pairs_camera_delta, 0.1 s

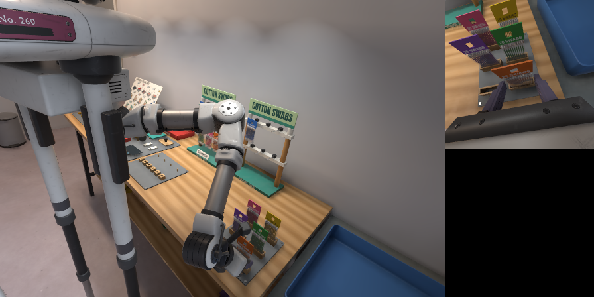R 51 314 635, 43 44 79, 70 38 -60, 58. Base. Camera 1404, 10 -89 -45

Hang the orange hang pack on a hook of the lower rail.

position x=+0 y=+0 z=+0 grip=-3 | base forward=+0 left=+0 turn_left=+0.0
